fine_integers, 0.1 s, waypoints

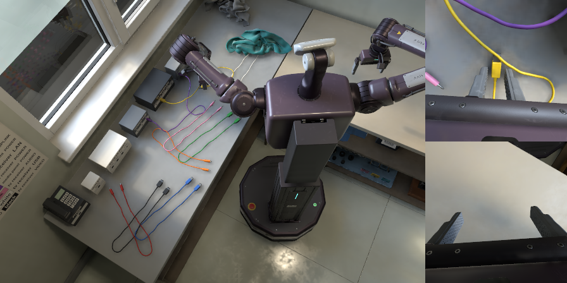R 330 -336 233, 0 0 -100, 0 100 0, 110. L 446 416 22, 0 -1 -100, 99 12 0, 27. Base. Camera -614 254 1561, 43 7 -90, -1 -100 -8
32969,-33570,23322,-1,-31390,5,11000,44601,41627,2176,20775,23500,-57,2690,0,0,0

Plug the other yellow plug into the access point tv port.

32946,-33508,23340,-1,-31400,-4,11000,44563,41609,1348,20735,23511,-15,2690,-3,2,-5
